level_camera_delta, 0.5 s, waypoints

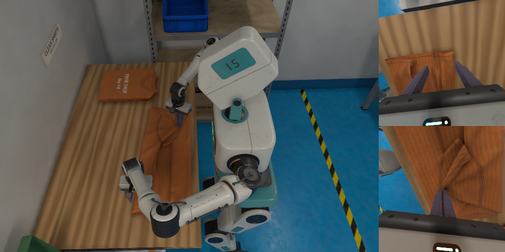R -80 1269 1086, 0 100 -1, -89 0 45, 3. L -240 1223 612, -1 100 -1, -100 -1 -2, 81. Base. Camera 2071, -2 76 64, 100 2 0

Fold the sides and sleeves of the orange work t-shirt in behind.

R487500503501501500498 B500500500
